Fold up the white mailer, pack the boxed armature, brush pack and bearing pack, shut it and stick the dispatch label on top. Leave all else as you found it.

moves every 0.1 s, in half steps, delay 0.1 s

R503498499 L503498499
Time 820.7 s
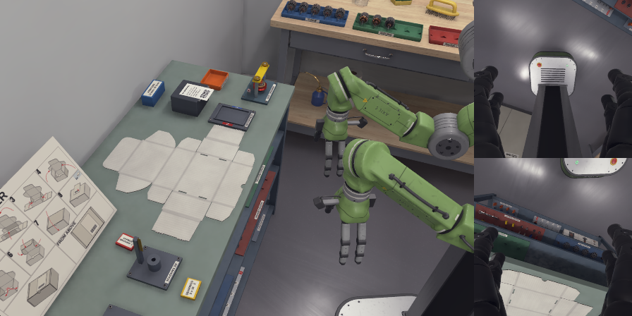C544 R574723482500600500508500400126t518426647i518574647m482574647r482426647e644685462 L570714405500600500492500600126t518574647i518426647m482426647r482574647e636673372

hold
Re496512500 Le500498500
hold
L503500499
hold
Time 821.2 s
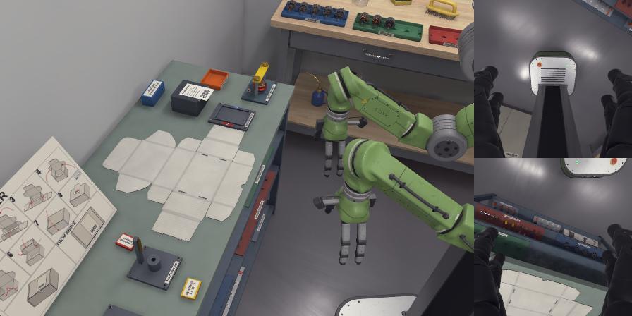C544 R574723482500600500508500400126t518426647i518574647m482574647r482426647e643687462 L570714405500600500492500600126t518574647i518426647m482426647r482574647e636673372

R503500499
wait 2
B501499499
B506496490
B515490475
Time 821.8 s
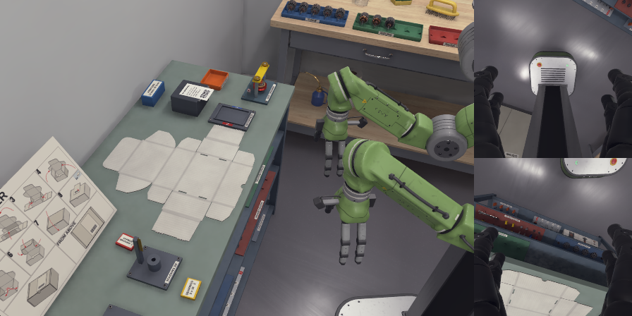C544 R574723483500600500507500400126t518426647i518574647m482574647r482426647e643687463 L570714406500600500493500600126t518574647i518426647m482426647r482574647e634673373

B524483460
B532477447
B538472437
B541469432
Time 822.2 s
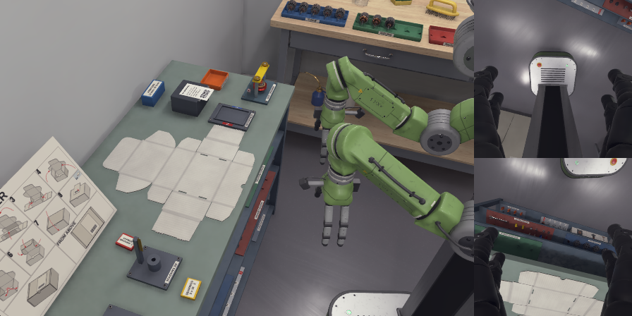C544 R573722501500600500494500400126t518426647i518574647m482574647r482426647e637687475 L559714425500600500506500600126t518574647i518426647m482426647r482574647e615673387

B541469432
B538472436
B532476443
B525481455
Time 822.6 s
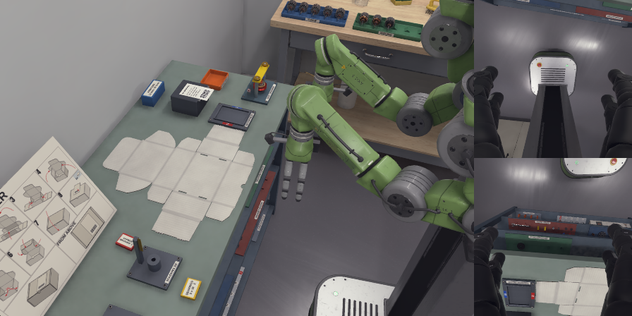C544 R573723532500600499474499403126t518426647i518574647m482574647r482426647e633686491 L544714461501600500526500597126t518574647i518426647m482426647r482574647e594673408

B517488471
B508495487
hold
hold
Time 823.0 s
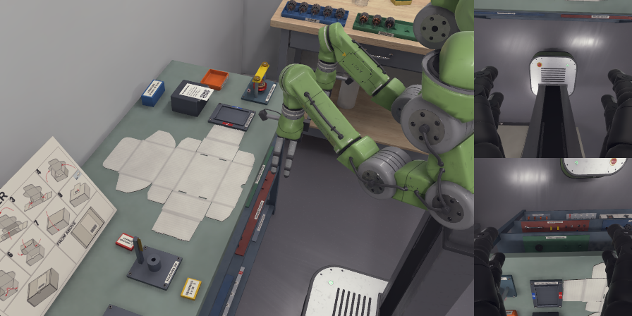C544 R576723542500600499467499406126t518426647i518574647m482574647r482426647e632686495 L542714473500600499533500594126t518574647i518426647m482426647r482574647e589673415

hold
hold
hold
hold
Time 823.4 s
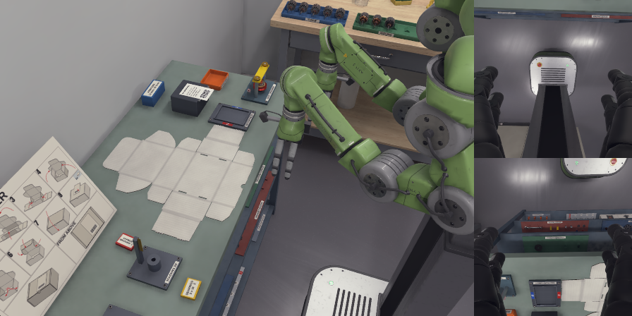C544 R576723541500600500467500405126t518426647i518574647m482574647r482426647e632687496 L542714472500600500533500595126t518574647i518426647m482426647r482574647e589673415

hold
hold
hold
R502498496
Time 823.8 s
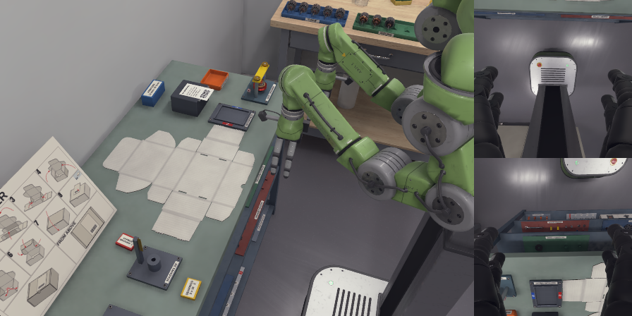C544 R576723542500600499467500405126t518426647i518574647m482574647r482426647e632687496 L542714473500600500533500595126t518574647i518426647m482426647r482574647e589673415

R501508498e499510502 L501508498e499510502
R500524500e500526500 L500526500e499526502
R500538500e500538500 L500538500e500538500
R501542498e500542500 L501542498e500542500
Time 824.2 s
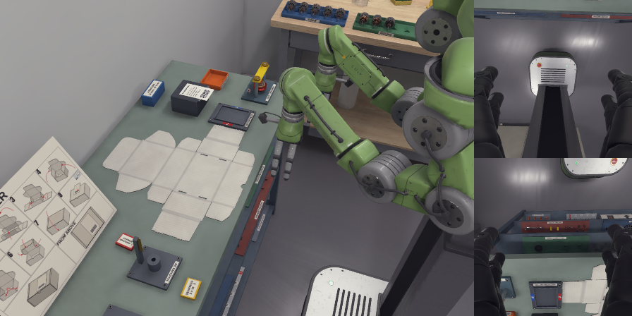C544 R576727541500600500467500405126t518426647i518574647m482574647r482426647e632692496 L542718472500600500533500595126t518574647i518426647m482426647r482574647e589678415

R501538498e500540500 L501538498e500540500
R503526499e500528500 L504526497e500530500
R504510497e500512500 L504510497
hold
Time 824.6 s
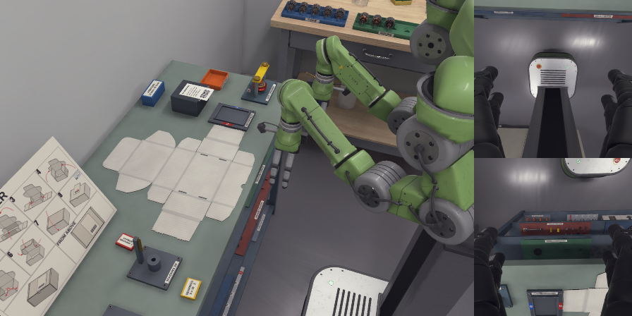C544 R576734542500600500467500405126t518426647i518574647m482574647r482426647e632697496 L542725472500600500533500595126t518574647i518426647m482426647r482574647e589684415

hold
hold
hold
Lt500503499i500497499m500497499r500503499
Lt500511494i500489495m500489495r500511495
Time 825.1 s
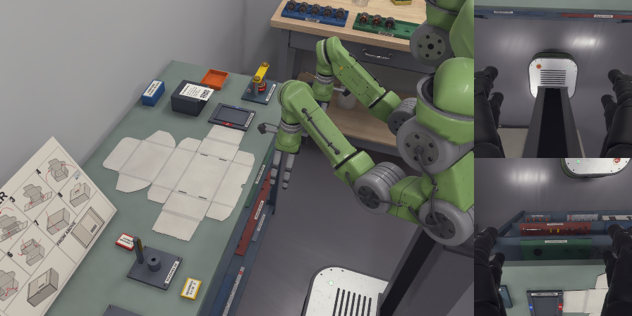C544 R576734541500600500467500405126t518426647i518574647m482574647r482426647e632698496 L542725472500600500533500595126t518574647i518426647m482426647r482574647e589684415

Lt500520487i500480488m500480488r500520488
Lt500522483i500476484m500476484r500524484
Lt500516486i500482486m500482486r500518486
Li500490492m500490492r500510492
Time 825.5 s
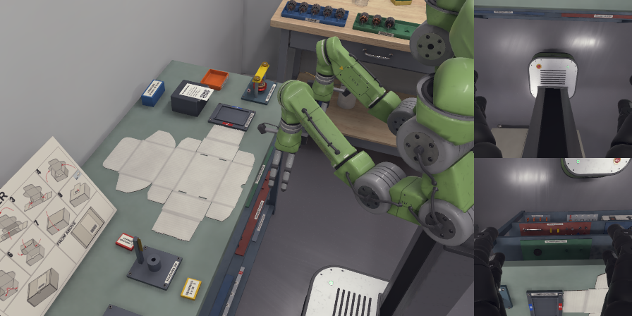C544 R576734541500600500467500405126t518426647i518574647m482574647r482426647e632698496 L542725472500600500533500595126t518598630i518402632m482402632r482598632e589684415

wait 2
Li500499499m500499499r500501499
Rt500497499i500503499m500503499r500497499
Rt500489494i500511494m500511494r500489494
Rt500480487i500521488m500521488r500479488
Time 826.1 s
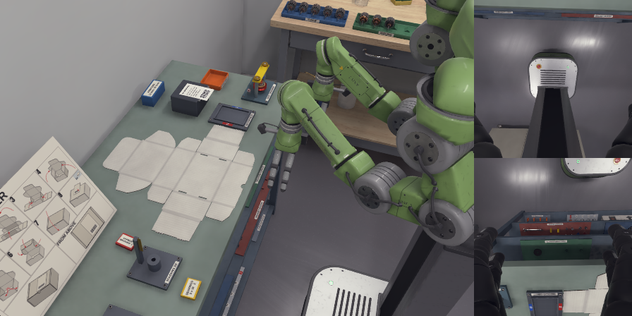C544 R576734541500600500467500405126t518424646i518575646m482575646r482425646e632698496 L542725472500600500533500595126t518600627i518399629m482399629r482601629e589684415

Rt500478483i500524484m500524484r500476484
Rt500483486i500519487m500519487r500481487
Rt500492492i500510492m500510492r500490492
hold
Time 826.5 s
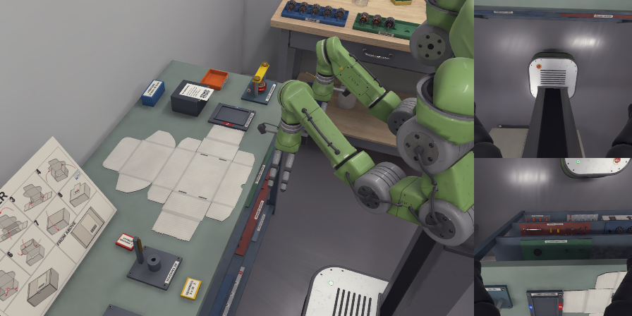C544 R576734541500600500467500405126t518399627i518601630m482601630r482399630e632698496 L542725472500600500533500595126t518600627i518399629m482399629r482601629e589684415

hold
R499506517516478490500t500501501i500499500m500499500r500501500e496496503 L467514482489502515500t500498501i500501501m500501501r500499501
R494514535533458478500t500507506i500493505m500493505r500507505e496496505 L432530466477506529500t500493507i500508505m500508505r500492505
R486510544541450475500t500512510i500487508m500487508r500513508e491498505 L418534459473508534500t500488510i500513508m500513508r500487508
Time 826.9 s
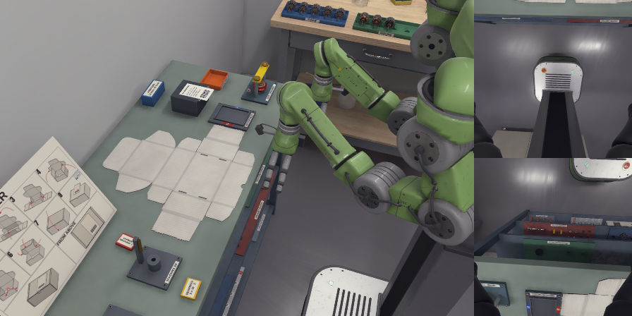C544 R576736546507599512483513402126t518401629i518599631m482599631r482401631e631697496 L534728469490599492534511593126t518598630i518401631m482401631r482599631e588685416

R476502546541446475500t500512509i500487508m500487508r500513508 L416528458472510535500t500488510i500512508m500512508r500488508
R466492548542444476500t500512509i500489507m500489507r500511507 L415520460473512538500t500487509i500511507m500511507r500489507
R456482546545444475500t500511508i500490507m500490507r500510507 L415514464472514540500t500489507i500511507m500511507r500489507
R445472542548442474500t500509507i500488508m500488508r500512508 L413506468470516541500t500489507i500513508m500513508r500487508
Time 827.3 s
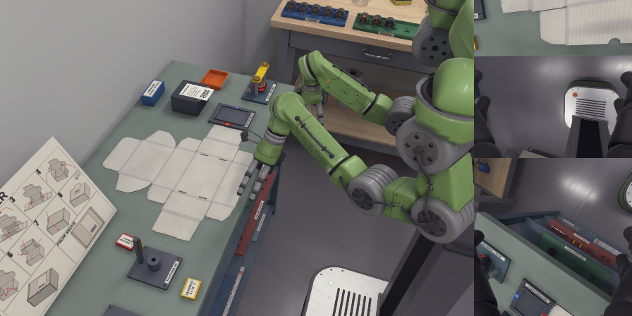C544 R569734557514588545527541413126t518417641i518585640m482585640r482415640e628698497 L515733460464590474535539585126t518582642i518416640m482416640r482584640e586689418

R434462542550440473500t500509505i500488507m500488507r500512507 L410498471470520541500t500492504i500512506m500512506r500488506
R423452536553438472500t500509503i500487504m500487504r500513504 L409490477470524541500t500493503i500511504m500511504r500489504
R411442529558438472500t500509501i500487502m500487502r500513502 L408486483468526540500t500494501i500511502m500511502r500489502
R402432520560438471500i500489500m500489500r500511500 L409480492467530542500t500495501i500511501m500511501r500489501
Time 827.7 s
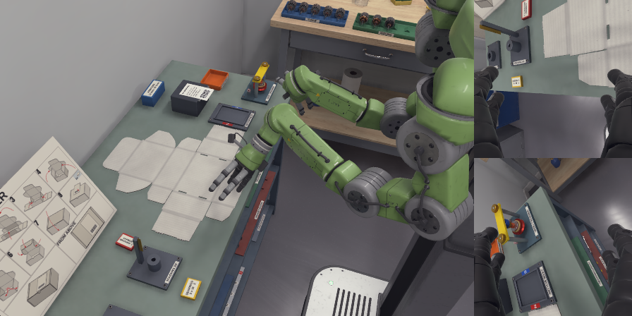C544 R552724566502561579569556454123t518429647i518569647m482569647r482431647e624700498 L494731455436568463532567567125t518571647i518430647m482430647r482570647e585693420

R395422512564440468500t500503500i500488500m500488500r500512500 L411472502467534542500t500495500i500512500m500512500r500488500
R390416503567442465500t500504500i500488500m500488500r500512500 L413468512468538540500t500494500i500511500m500511500r500489500
R389412496570442465500t500509500i500488500m500488500r500512500 L415468520467542537500t500491500i500511500m500511500r500489500
R390410490572446461500t500511500i500488500m500488500r500512500 L420468529465544537500t500491500i500511500m500511500r500489500
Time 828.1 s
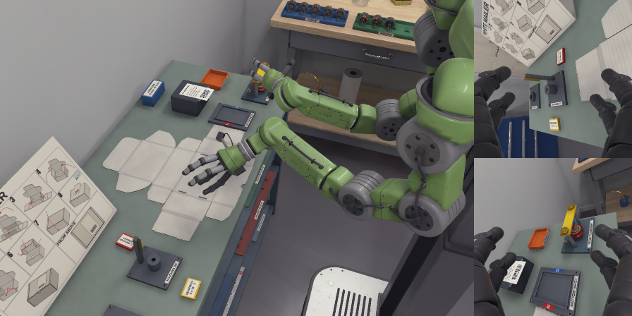C544 R530708569479527594589546507105t518434647i518556647m482556647r482444647e620701498 L476725457414541469526586543106t518565647i518443647m482443647r482557647e583696420

R392412484574450460500t500510500i500488500m500488500r500512500 L426468536464546534500t500491500i500511500m500511500r500489500
R396420482578454457500t500509500i500488500m500488500r500512500 L432474545464550529500t500492500i500511500m500511500r500489500
R404432483578460453500t500509500i500488500m500488500r500512500 L441480550464552525500t500491500i500511500m500511500r500489500
R411444487579464449500t500510500i500488500m500488500r500512500 L452488550464552520500t500491500i500512500m500512500r500488500
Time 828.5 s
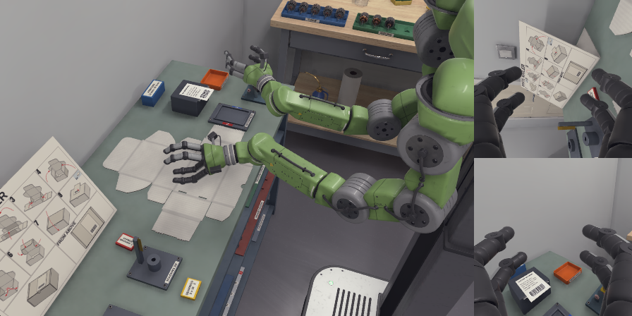C544 R506689566449488585586499551078t518448647i518541647m482542647r482458647e615702499 L459718466401515493514598511081t518553647i518456647m482456647r482544647e579699420

R418460490579468446500t500510500i500488500m500488500r500512500 L459496549463552518500t500490500i500512500m500512500r500488500
R426480493578470444500t500510500i500488500m500488500r500512500 L467504546461552512500t500490500i500512500m500512500r500488500
R433498497577472441500t500510500i500488500m500488500r500512500 L475512543459552507500t500491500i500512500m500512500r500488500
R443520499573474439500t500512500i500488500m500488500r500512500 L485518537460550505500t500489500i500513500m500513500r500487500
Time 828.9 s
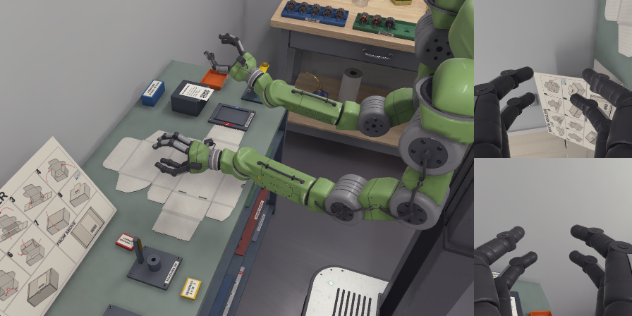C544 R486682563421473555556431546047t518462647i518525647m482525647r482474647e608702504 L450718479405508531500597476051t518539647i518472647m482472647r482528647e573699419

R451538501570476436500t500512500i500488500m500488500r500512500 L490522531459548503500t500488500i500513500m500513500r500487500
R462554500566476436500t500512500i500493500m500493500r500510500 L498528523457546497500t500487499i500512499m500512499r500488499
R469564496564474435500t500512500i500494500m500494500r500506500 L504532515456544495500t500486499i500506499m500506499r500494499
R477572492561472436500t500512500i500496500m500496500r500504500 L509536504454540494500t500487500i500505500m500505500r500495500e458436500
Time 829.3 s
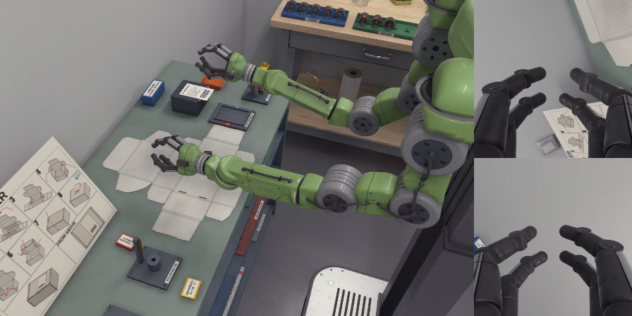C544 R476694562405493530510401507021t518477647i518515647m482515647r482486647e604707509 L449725485420522556487585449021t518523647i518486647m482486647r482514647e565687419

R485576486556470438500t500504499i500497499m500497499r500503499e488494516 L512536497455536492500t500488500e463450498
R494580480553470439500t500509497i500484494m500484494r500515494 L515534487454532489500t500493497i500514495m500514495r500486495e470460499
R500578476551470440500t500503500i500499500m500499500r500501500e486488511 L515532478454528489500t500498500i500501500m500501500r500499500e474470499
R508574473547468443500t500503501r500497501 L514528471456524490500t500499501e479478499
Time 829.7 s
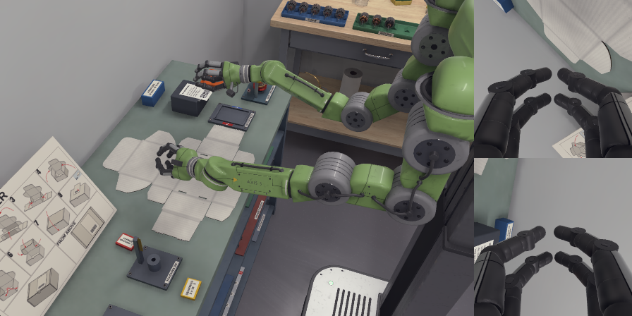C544 R473712558405528513469412464001t518487645i518505644m482507645r482493645e600705513 L452733484436546562477565427002t518512645i518494644m482493645r482507645e560679418

R514570471544468445500t500499501i500504502m500502501r500498501e483492508 L514528465456520490500e485486499
R518562471540468448500t500502501i500503501m500502501r500497501 L511518459455516492500t500499500e489490499
R522558473539468450500t500502500 L512516452456514490500e491498500
R525546474538470452500 L511506450460510492500e493502501
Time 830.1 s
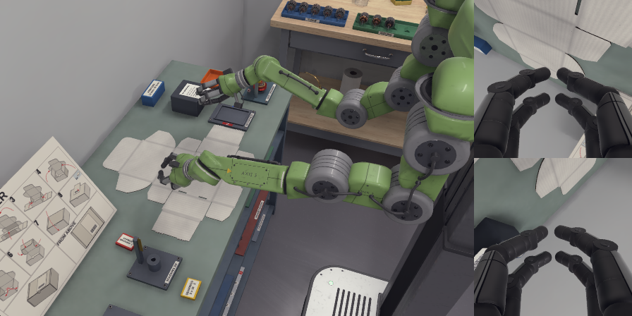C544 R477728552420559506454444431006t518488647i518510646m482511647r482489646e596703514 L454739474448569550470540413007t518512647i518489647m482489647r482511647e558677417

R529542476536472453500m500501500 L510504447460508492500e493504501
R532530480534472456500 L509498444461506493500e492506503
R535526483531472457500 L507494443461504493500e492500503
R535520488531474457500 L506490441462502495500
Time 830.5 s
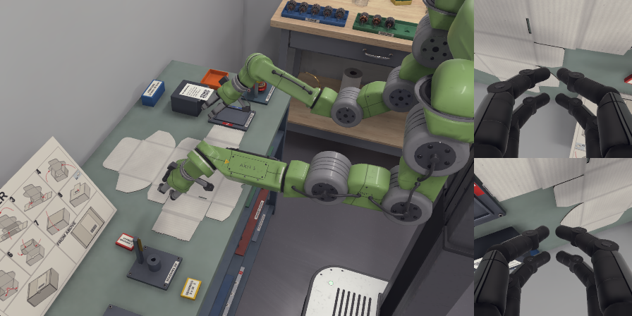C544 R484736548439579509457476413006t518489646i518511647m482511647r482489647e592702513 L456740463453582533467518407007t518512647i518489647m482489647r482511647e558678417

R533512491529476463500 L505486443464500496500
R522506495517486477500 L505490462478498496500
R508500497506496492500
R503498499501500498500
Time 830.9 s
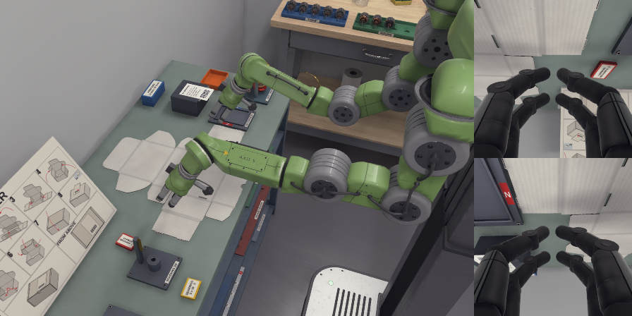C544 R489739547455588516467500406006t518489646i518511647m482511647r482489647e589699511 L457738453456588515468500405007t518512647i518489647m482489647r482511647e557676417

hold
hold
hold
L504498500
R504496497 L506498501
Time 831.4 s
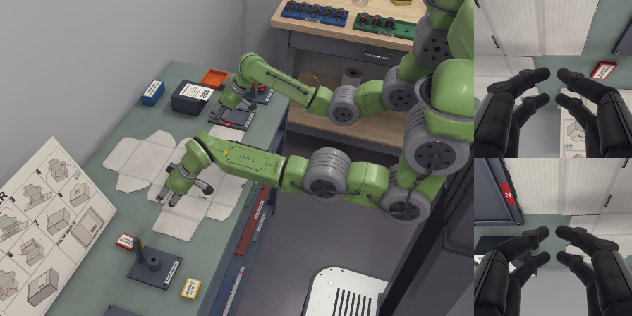C544 R489739547456588515467500406006t518489646i518511647m482511647r482489647e589699511 L457739453456588515468500405007t518512647i518489647m482489647r482511647e557676417

hold
Re497480501
Re500482500 Le495502502
hold
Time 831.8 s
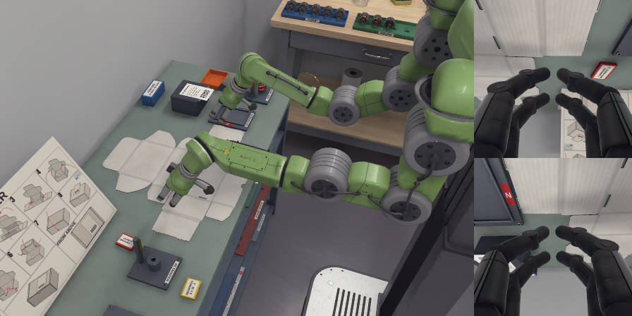C544 R489738547456588515467500406006t518489646i518511647m482511647r482489647e589698511 L457739453456588515468500405007t518512647i518489647m482489647r482511647e558676417

R489510504502500505500 L489510504502502505500
R467534513504500511500 L467532513505502513500
R450548521508500520500 L449548520506500520500
R444560524510500527500 L442560524510500527500
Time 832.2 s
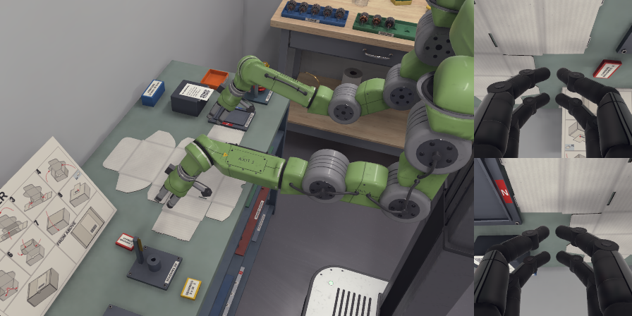C544 R486742548452586516467500406006t518489646i518511647m482511647r482489647e588697512 L454742455452586517467500406007t518512647i518489647m482489647r482511647e556678418

R453562520510500529500 L453560520511500527500
R473552511510500527500 L473552511510500527500
R489540504508500521500 L488540506508500521500
R500526500505500513500 L500528500505500513500
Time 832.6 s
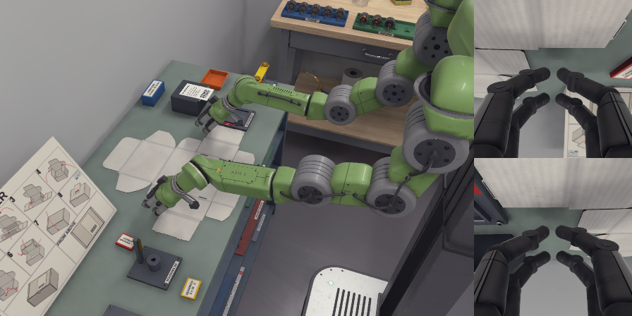C544 R475756552437574522467500406006t518489646i518511647m482511647r482489647e588700512 L442756459437574523467500406007t518512647i518489647m482489647r482511647e552686420

R503518499503500508500 L503518499
R503518499 L504518500
R510516498 L510514498501500503500
R523512493 L522510491
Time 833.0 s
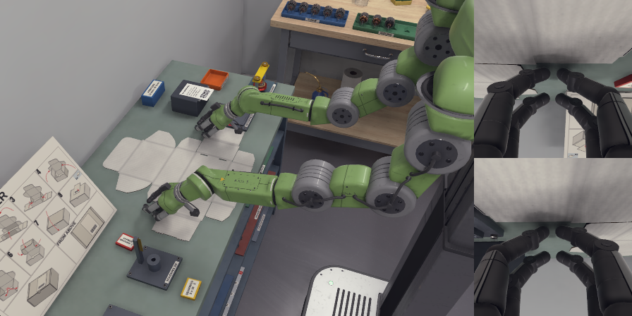C544 R475759552433570523467500406006t518489646i518511646m482511647r482489647e589701511 L442759459433571524467500406006t518511646i518489646m482489647r482511647e553688419

R540512486t500499500 L540510486
R557510478i500502501 L556510480
R567510474 L567510474i500498501
R573510473t501499501 L574510471
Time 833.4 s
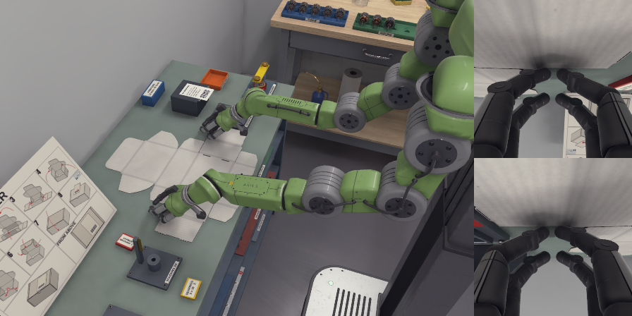C544 R481759550432570523467500406005t518489646i518510646m482511647r482489647e596705509 L449759457433570524467500406006t518511646i518490646m482489647r482511647e560691417

R576510470i500503501 L576510470
R576510470 L576510470i500497501
R574512471i500503501 L574512471
R571512472i500503501 L568510473
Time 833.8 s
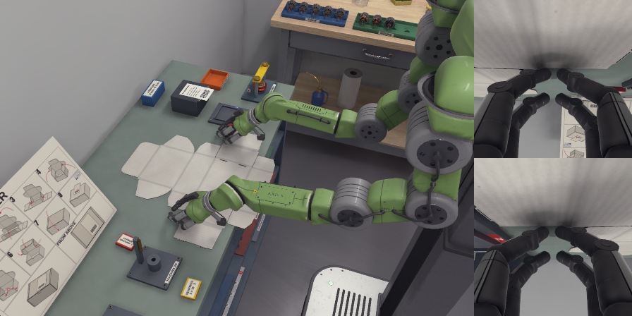C544 R498759544432570524467500406006t518488647i518511646m482511647r482489647e615711502 L466759450433570524467500406006t518511646i518490646m482489647r482511647e580695409

R562512476 L560510475t501501501i500496501
R549512481 L549510481
R534512485i500504502 L535510486
R522512491 L522512491i500496502
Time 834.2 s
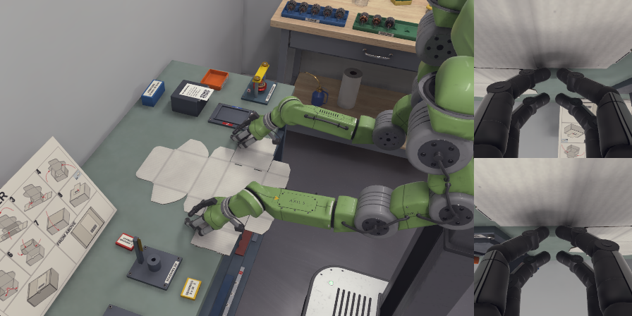C544 R509759540432570524467500406006t518488647i518511646m482511647r482489647e623712499 L476759446433570524467500406006t518511647i518489646m482489647r482511647e588695406

L512512497
R508512497
L508512497
Li500495502
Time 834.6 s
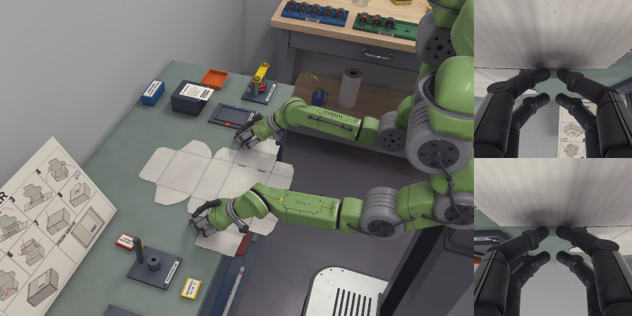C544 R511759539432570524467500406007t518488647i518511647m482511647r482489647e626712498 L478759445432570524467500406006t518511647i518489646m482489647r482511647e591695406

Rt501500500
R506504496t501494500i500509501m500505500r500495500 L506500501
R506488496t501491500i500512501m500507500r500493500e503502499 L505482504e500486500
R504476495t501491500i500513501e500504500 L503470512497500492500t500506500i500490502m500495500r500505500
R502470496t500497500i500506500e497500501 L506472520494500484500t500511499i500490499m500489500r500511500
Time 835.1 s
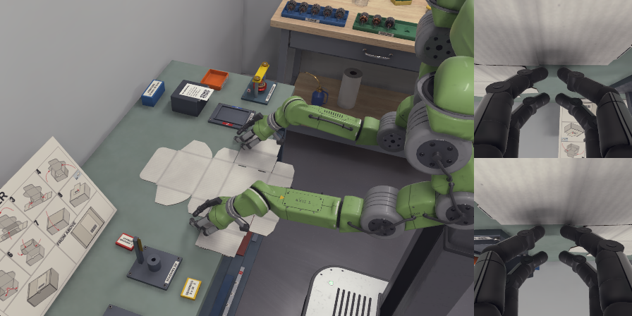C544 R511757538433571523467500406024t519480647i518521648m482517647r482483647e626713498 L479756447435572523467500406013t519513647i518484648m482488647r482512647e590693406

R506478492499500497500t499501500i500498499 L519482535490500473500t499514500i500488499m500485500r500516500
R514488485497500492500 L530488554488500465500t500513500i500489499m500486500r500514500
R527494471496500489500i500496500 L540490570487500463500
R546496455495500487500t500501500i500498500 L549492583487500458500
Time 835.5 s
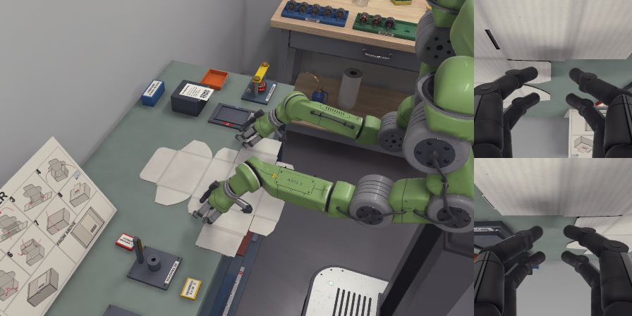C544 R514754535437574522467500406022t518481647i518520647m482518647r482482647e628712497 L485754458453586517467500406042t519529647i518471647m482472647r482528647e582688412

R568498437495500487500 L553494585485500457500m500498500r500502500
R586498421493500486500 L549492579485500457500
R597498411494500484500 L542500562488500461500
R605500404494500484500 L533512547489502466500e443482555
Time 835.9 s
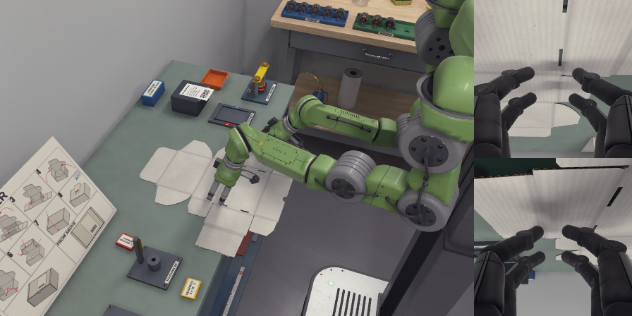C544 R532754519445581520467500406021t518482647i518519647m482518647r482482647e642711494 L495754474480598506467500405045t519530647i518470647m482471647r482530647e569680424

R600502406493500486500 L524522533490502469500e448494548
R589502411495500487500e565478526 L518526526492500474500e451500543
R580512416 L511528519495500482500e466504530
R576530419497498496500e549478554 L507532508498500490500e482518516
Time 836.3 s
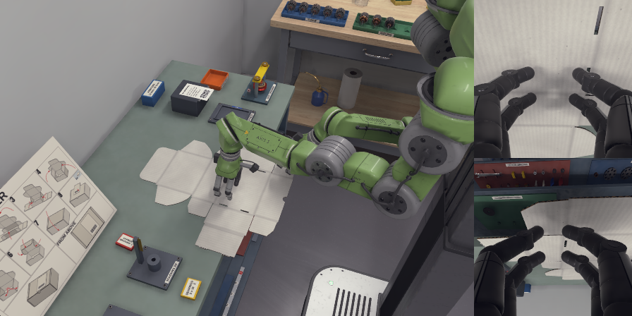C544 R552755499452586518466501406021t518482647i518519647m482518647r482482647e658707500 L500760480499600500467500406045t519530647i518470647m482471647r482530647e560679433

R563542432 L504528500e494522504
R542544449e511494527 L504520497e500516500
R517550468e493500519 L504522497
R492552485e485506499 Lm500498500
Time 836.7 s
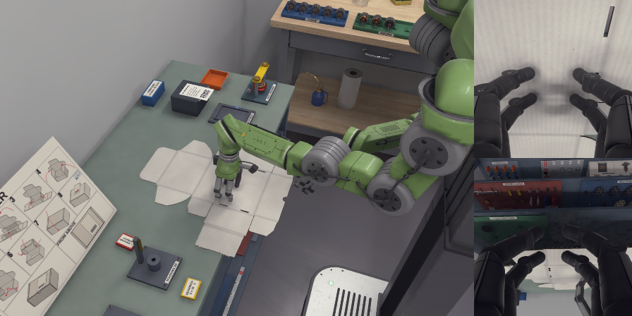C544 R561763489452586517467500406021t518482647i518519647m482518647r482482647e661705508 L500761480500600500467500406044t519531647i518471646m482471646r482530646e559682434

R474554499e481514484 Lt499499499
R464554505e475520477
R470536508
R487504505 Lt500500501m500497501r500498501
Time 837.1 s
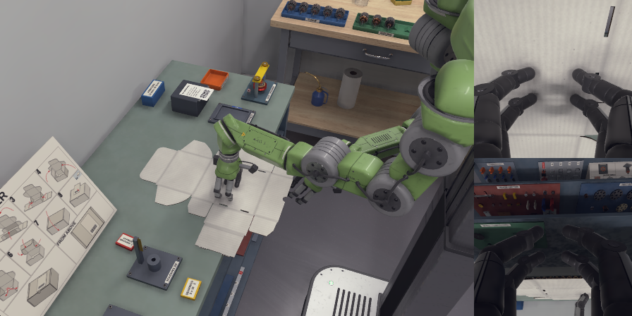C544 R555775489453586517467500406021t518482647i518519647m482518647r482482647e656708505 L500762480500600500467500406043t518530646i518471646m482471646r482531646e559682434

R497478501
R496464500
R490458502 Lm500497501
R484454506 Lt501501500i500498501
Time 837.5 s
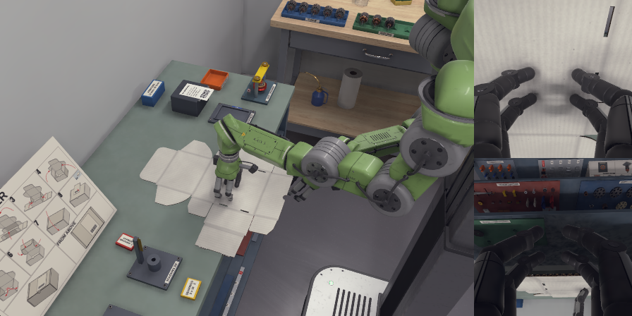C544 R555768489453586517467500406021t518482647i518519647m482518647r482482647e656707505 L500762480500600500467500406043t518529647i518471646m482471646r482530646e559682434

R475452506 Lm500496501
R470454508 L504522495i500498502r500498501
R464460510
R459464512
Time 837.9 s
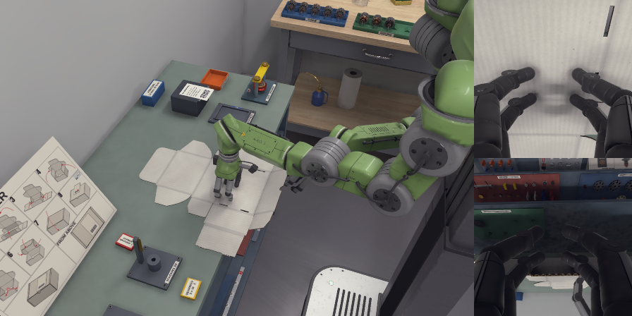C544 R551760491452586516467500405021t518482647i518519647m482518646r482481647e654707503 L500761480499600500467500406043t519530646i518470646m482471646r482530646e559682434

R458470513
R461478512 Lm500497501r500498501
R461484512r500501500
R461488512m500501500
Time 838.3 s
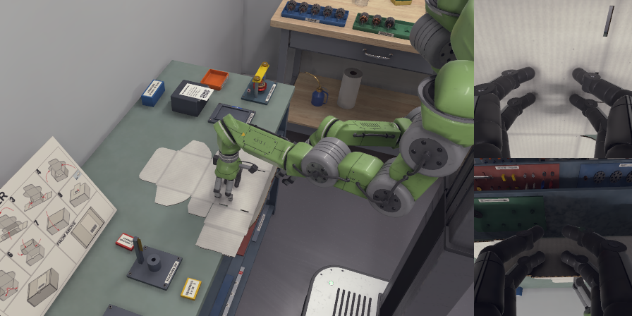C544 R542754493453587516467500406021t518482647i518519647m482517646r482481647e647708499 L500761480499600501467501406044t519530646i518470647m482469647r482530647e559682434

R458494513 Lr500498501
R459498512 Li500498501m500498501
R464504511m500502501
R466508511
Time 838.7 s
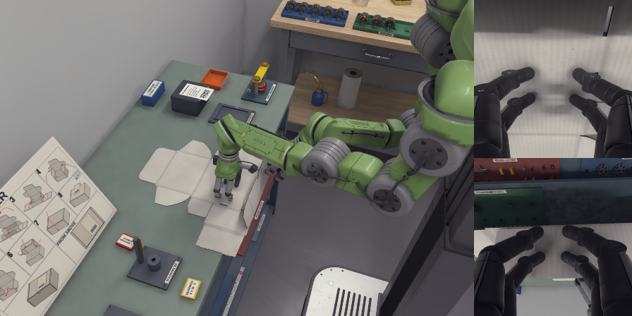C544 R535754496453587516467500406021t518482647i518519647m482518646r482482647e640709497 L500761480499600501468501405044t519530646i518470647m482469647r482530647e559682434

R472512509
R479510508
R486508507 Lm500499500
R489506504
